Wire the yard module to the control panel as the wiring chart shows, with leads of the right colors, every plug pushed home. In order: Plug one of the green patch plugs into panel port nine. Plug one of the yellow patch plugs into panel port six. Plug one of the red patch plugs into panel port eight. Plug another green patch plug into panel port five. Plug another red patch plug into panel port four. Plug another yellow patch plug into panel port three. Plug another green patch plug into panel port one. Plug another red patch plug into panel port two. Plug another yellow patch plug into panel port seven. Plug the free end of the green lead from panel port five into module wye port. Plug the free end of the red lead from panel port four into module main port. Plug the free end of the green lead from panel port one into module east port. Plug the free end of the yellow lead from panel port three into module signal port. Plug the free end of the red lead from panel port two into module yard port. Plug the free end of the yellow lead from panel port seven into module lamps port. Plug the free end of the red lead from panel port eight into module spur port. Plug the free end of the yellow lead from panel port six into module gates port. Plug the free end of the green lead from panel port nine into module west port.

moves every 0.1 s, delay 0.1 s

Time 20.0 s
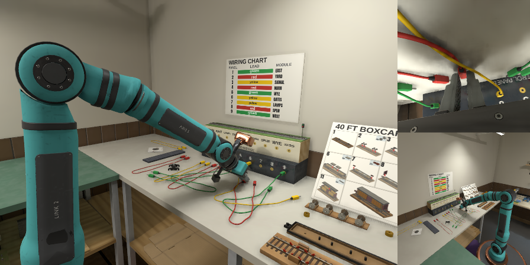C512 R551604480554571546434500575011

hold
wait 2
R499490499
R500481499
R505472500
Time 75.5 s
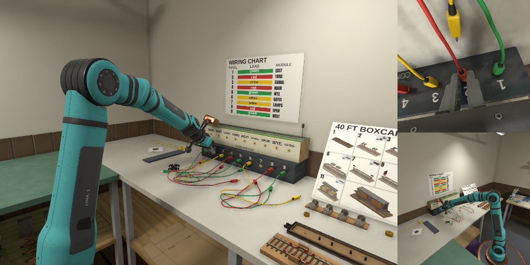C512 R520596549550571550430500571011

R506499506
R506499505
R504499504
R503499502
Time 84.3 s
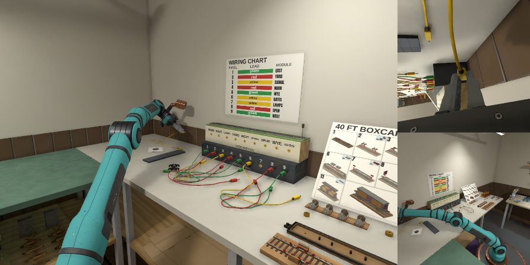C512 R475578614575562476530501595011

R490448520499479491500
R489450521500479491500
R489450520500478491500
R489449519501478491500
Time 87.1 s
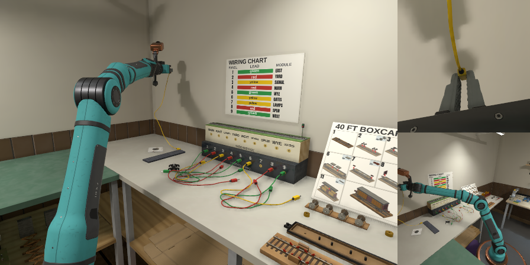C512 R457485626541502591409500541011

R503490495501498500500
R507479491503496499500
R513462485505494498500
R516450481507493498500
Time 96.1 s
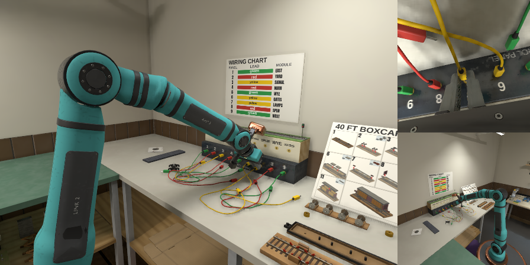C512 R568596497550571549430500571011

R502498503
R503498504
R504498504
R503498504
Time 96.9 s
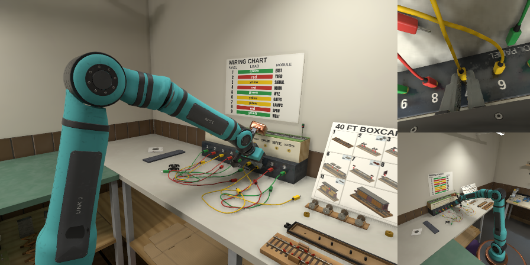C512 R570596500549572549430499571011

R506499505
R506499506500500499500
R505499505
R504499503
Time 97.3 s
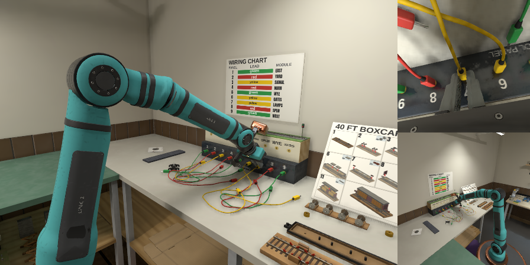C512 R571596501549572549430500571011

R502499502
R501499501
hold
hold
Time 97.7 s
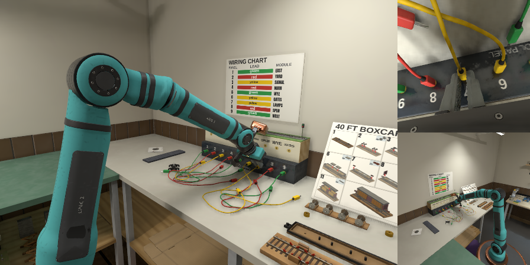C512 R571596501549572549430500571011

R499498499500500500500
hold
hold
hold
R499498499
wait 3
R499498499500500500514
R499498499500500500510
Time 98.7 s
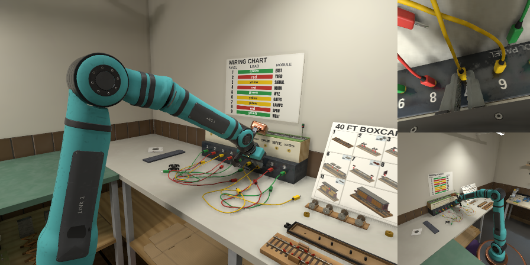C512 R571596501549572549430500571011

hold
hold
R498498499
R495494497501500499500
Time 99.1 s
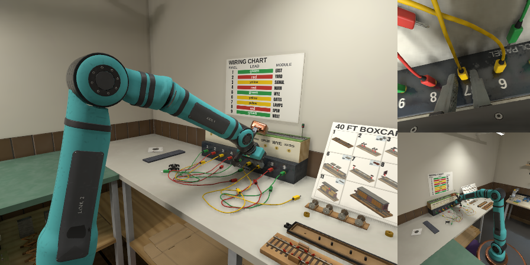C512 R571596501549572549430500571021

R490488494
R476487495501501499500
R462490499
R449497506500502499500
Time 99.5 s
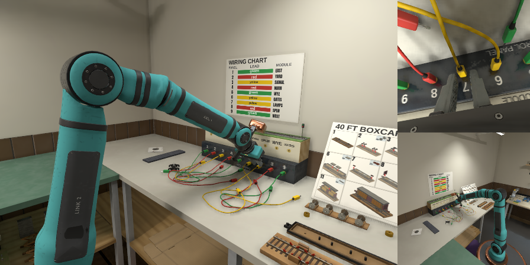C512 R568593499550571549430500571021

R445502511500503499500
R451504511
R463503509501502500500
R479502505
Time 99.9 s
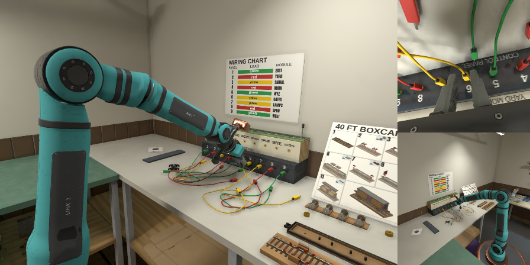C512 R550593502552571548432501573021

hold
R497499500
hold
hold
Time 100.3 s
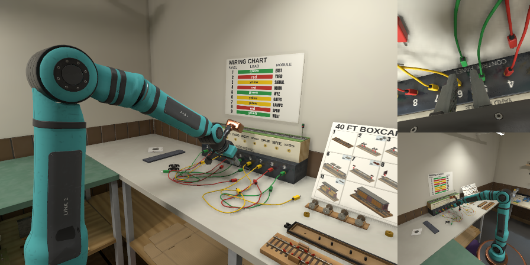C512 R545594504552571548433500574021

R503504504
R509510508
R514517513
R516520514
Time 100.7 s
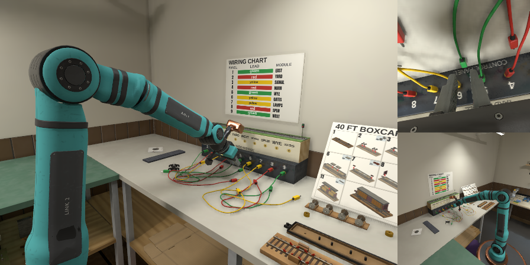C512 R546596505552571548433500574021

R514519514
R512515511
R507508507
hold
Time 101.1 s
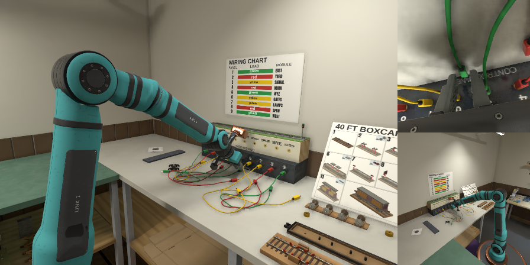C512 R551603510552571548433500574021

hold
hold
R499498499500500500479
hold
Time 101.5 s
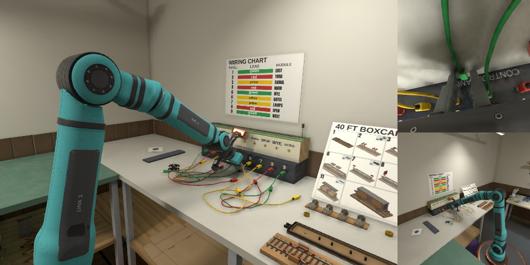C512 R552604511552571548433500574021

hold
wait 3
R497490495
R495481488
R492473472500499500500
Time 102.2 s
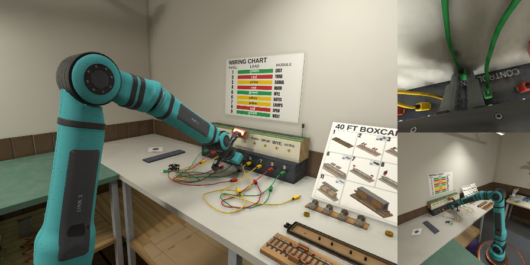C512 R552604511552571548433500574011

R490471459
R492468450500499500500
R498467450500499500500
R516467462
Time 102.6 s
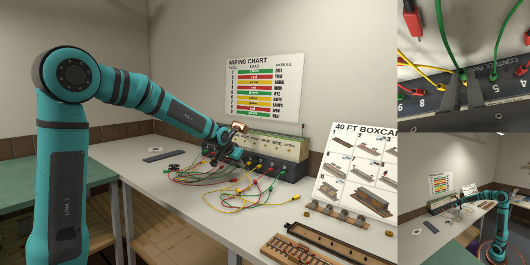C512 R549594498552571548432500573011

R533468476499499500500
R548470491499499500500
R555471499500499500500
R557472504500499499500
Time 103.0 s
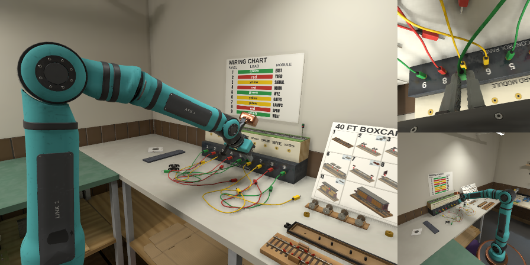C512 R559583488551571549431500572011

R554474506500499499500
R542481509
R529488509
R514494507
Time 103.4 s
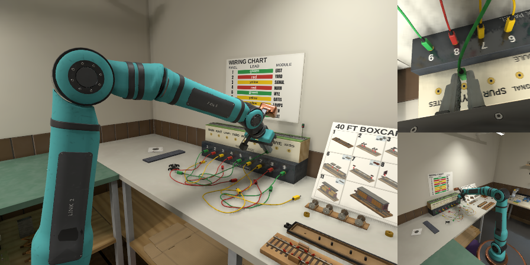C512 R578574490550571549430500571011

hold
hold
R499498500
hold
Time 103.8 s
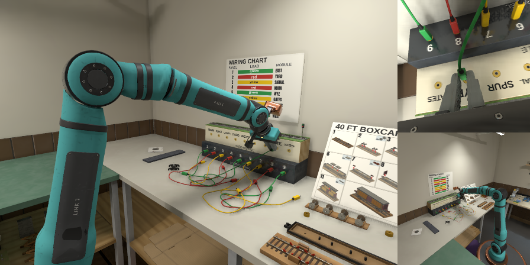C512 R582573492550571549430500571011

hold
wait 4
R500498500
R502499502
R503499503
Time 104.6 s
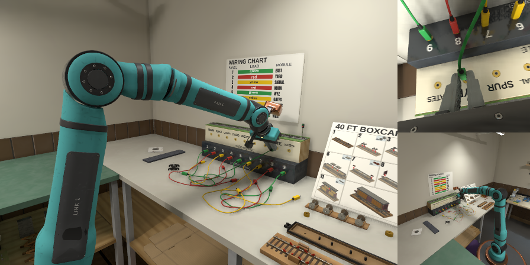C512 R582573492550571549430500571011

R504499504
R504498504
R504498504
R504499504
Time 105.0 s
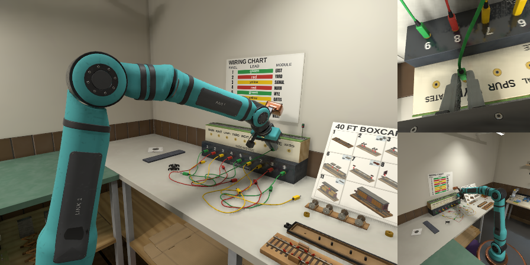C512 R584573494550571549430500571011

R504499504
R504499505
R505499505
R506499506
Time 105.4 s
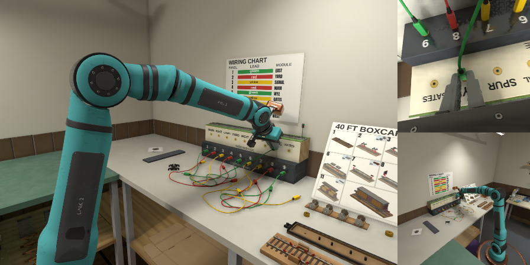C512 R585573495550571549430500571011

R506499506
R504499503
R502499502
R501499501
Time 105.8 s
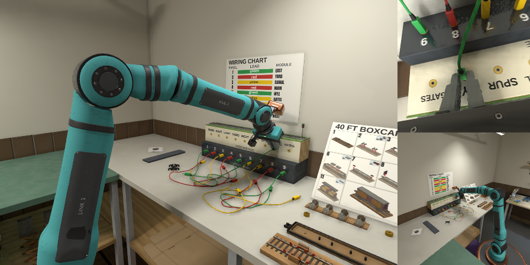C512 R586573496549572549430500571011

hold
hold
R499498499500500500500
hold
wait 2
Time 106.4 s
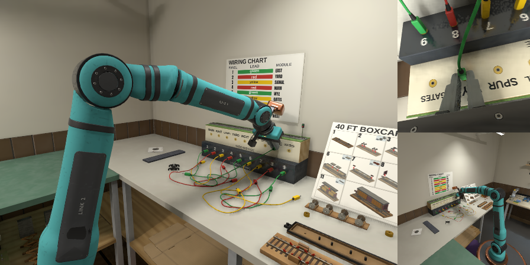C512 R586573496550572549430500571011

R499498499
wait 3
R499498499500500500514
R499498499500500500510
R498497499
R494493496501500499500
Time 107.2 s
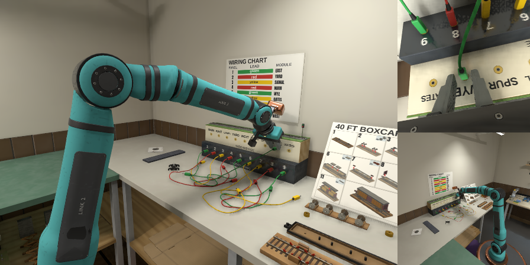C512 R586573496550572549430500571021

R489488493
R478485491501495499500
R468486492500489500500
R459492496500483500500
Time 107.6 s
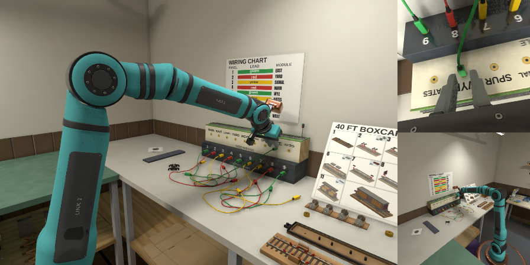C512 R583570494549571550429500570021

R456499500500480500500
R456505505500478500500
R457510509500478501500
R459514512500478501500
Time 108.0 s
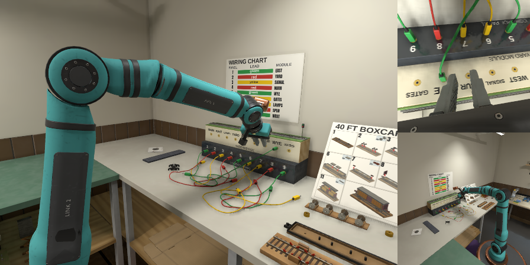C512 R568569494537571560415501552021

R461518515501478501500
R463521517501477500500
R465524519501477500500
R465525519500477501500
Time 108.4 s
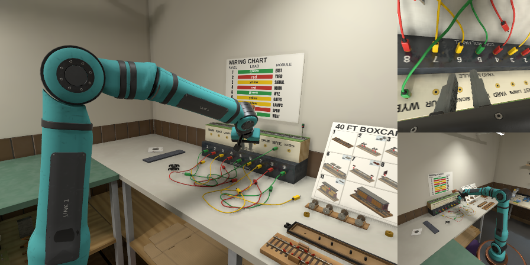C512 R554576499519571568404500527021

R465526519500478501500
R465526519500478501500
R467526518500478501500
R474525514500480501500
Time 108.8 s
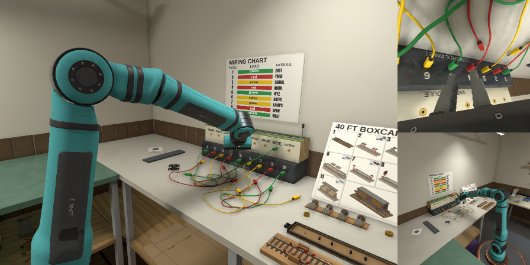C512 R542585506500571571400500500021

R483522508500484501500
R491515503500490501500
R496507500
hold
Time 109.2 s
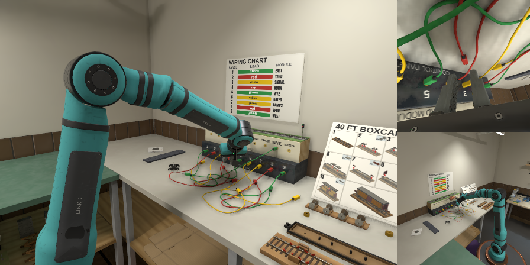C512 R535594510485571569402500479021

hold
hold
R498505506
R496511512
R494518519
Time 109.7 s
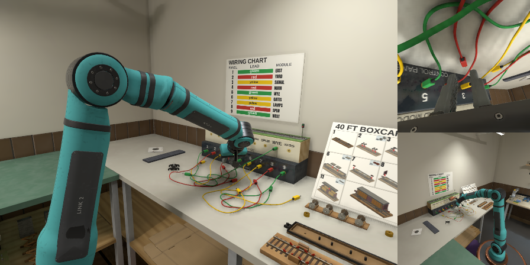C512 R534595510484571569402499478021

R494519521
R494518520
R495515516
R496509510
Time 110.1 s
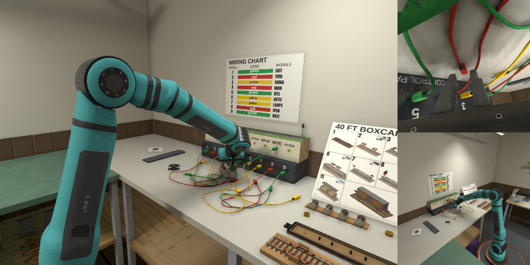C512 R533602518484571569402499478021

R498502504501500499500
hold
hold
R499499499
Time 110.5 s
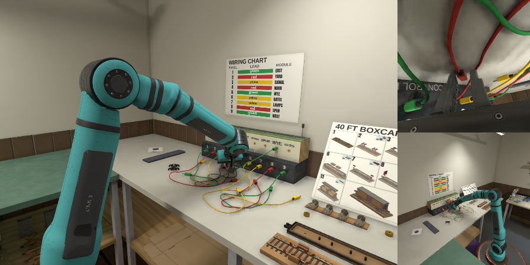C512 R532604520485570569402500478021

R499499499500500500479
hold
hold
hold
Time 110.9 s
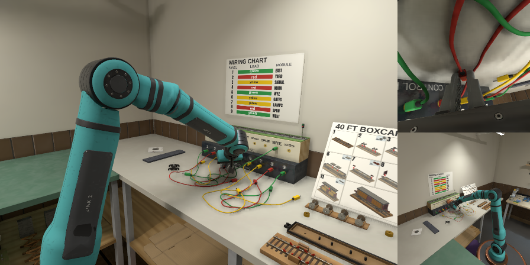C512 R532604520485570569402500478011

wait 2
R501497491
R504493482
R508486477500503500500
R512478480500506500500
R513466490499512500500
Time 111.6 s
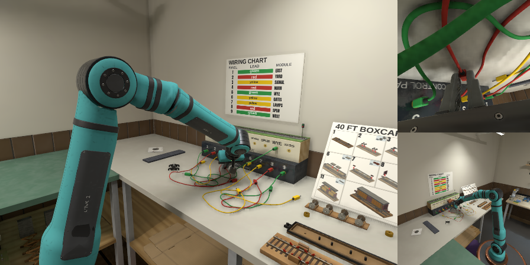C512 R534602515485570570402500479011

R512455500500517500500
R504450511500521499500
R495453518500522499500
R486461527500522499500
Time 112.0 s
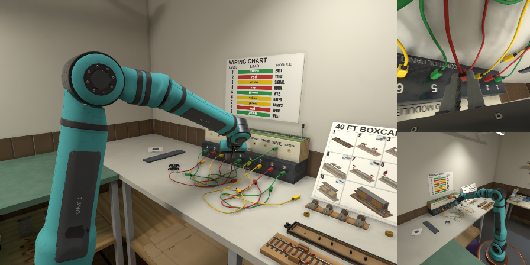C512 R538589514498571571400499497011

R480471533500521499500
R475481539501521499500
R471488543501521499500
R470491543501521499500
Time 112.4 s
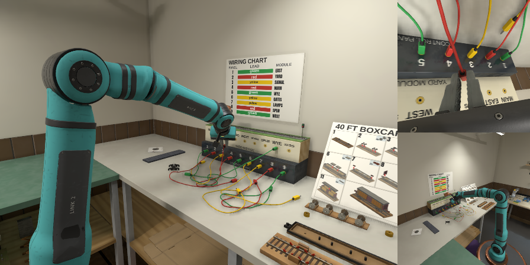C512 R532578525517571568403500524011

R471492541501519500500
R473493539501518500500
R474494538501518500500
R474493538501519500500
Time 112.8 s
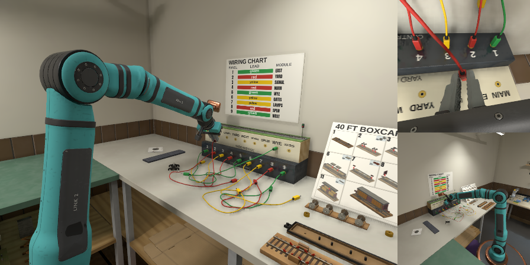C512 R522575541533571562412500547011

R475493540501519499500
R479493540501518499500
R489495534500513499500
R498496523500507500500
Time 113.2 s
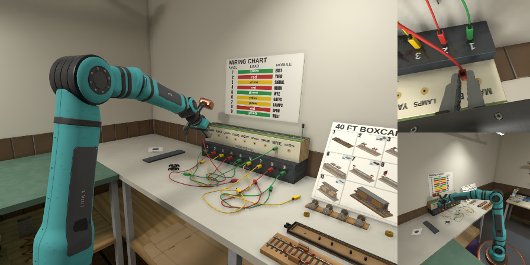C512 R514574555547571553425500566011

R502497511
hold
hold
hold
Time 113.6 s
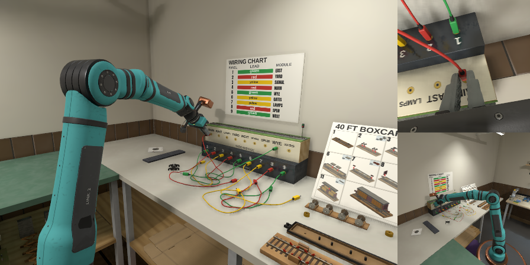C512 R513573562550571550429500571011

hold
R500499499500501500500
R499499499
hold
R500499500
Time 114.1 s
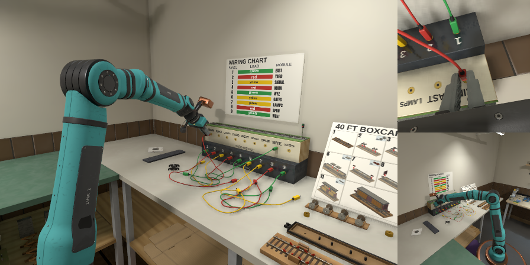C512 R513573562550571550430500571011

R502499502
R504499503
R504499504
R505499504
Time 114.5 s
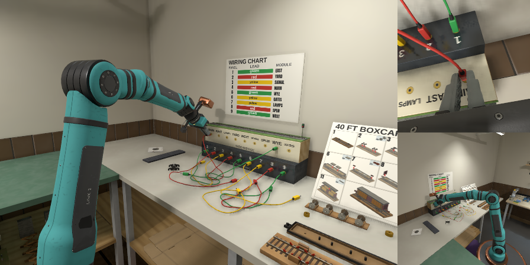C512 R514573562550571550430500571011

R505499505
R505499505500500500500
R506499506500500500500
R507499506
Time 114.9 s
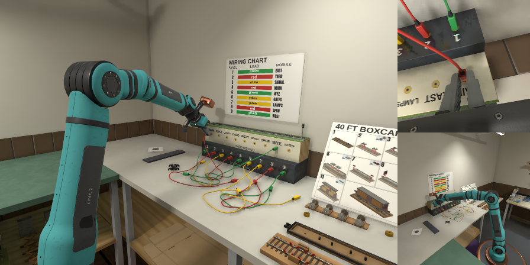C512 R515573564550572549430500571011

R505499505
R504499503
R502499502
R501499501
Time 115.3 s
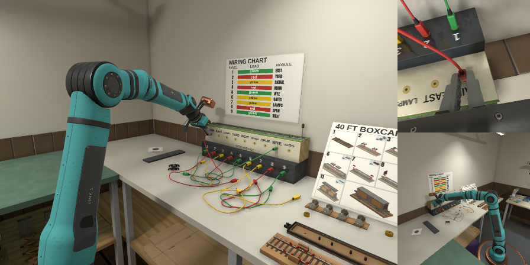C512 R516573564549572548430500571011

hold
hold
R500498499500500500500
hold
hold
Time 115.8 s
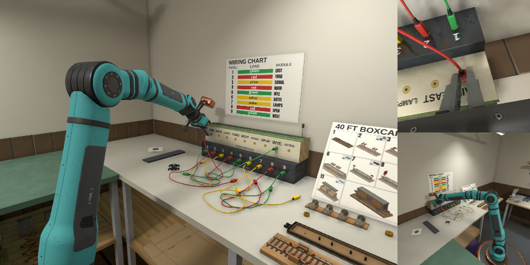C512 R516573564550572549430500571011

hold
R499498499
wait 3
R499498499500500500515
R499498499500500500510
hold
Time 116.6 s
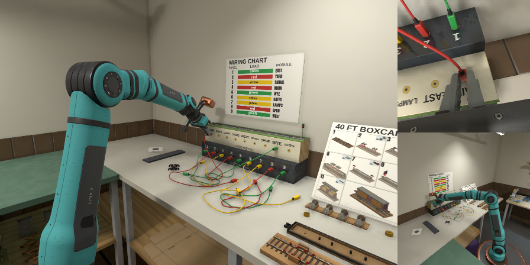C512 R516573564549572549430500571011

hold
R499498499
R496494495501500499500
R493489490
R489488483501495499500
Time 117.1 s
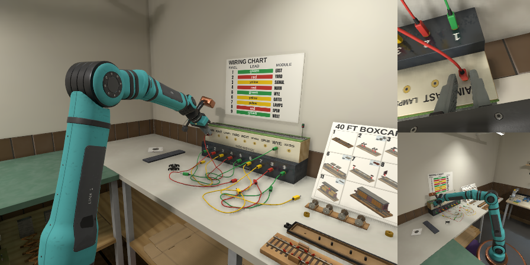C512 R515573564550572549430500571021

R487492477500489500510
R487499472500483500500
R488505470500480500500
R489509469500478500500
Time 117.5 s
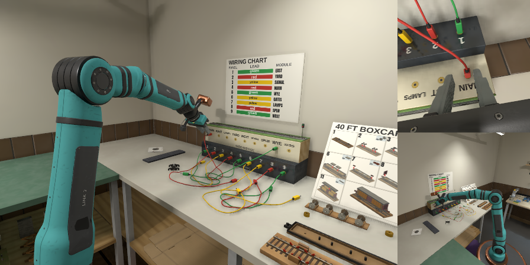C512 R511570556544571554422500563031

R489510468500478500500
R488510468500478500500
R488510468500477501500
R488510468500477501500
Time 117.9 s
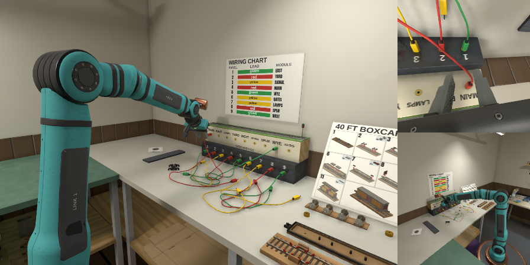C512 R507574545528571564408501540031

R488510467500477501500
R487510467501478500500
R487510467500478500500
R488510467500477500500
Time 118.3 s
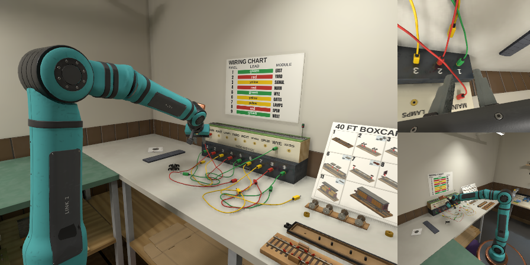C512 R503578534509571570401500513031

R488510467500477500500
R488510466500477501500
R488510466499478501500
R488511465499478500500
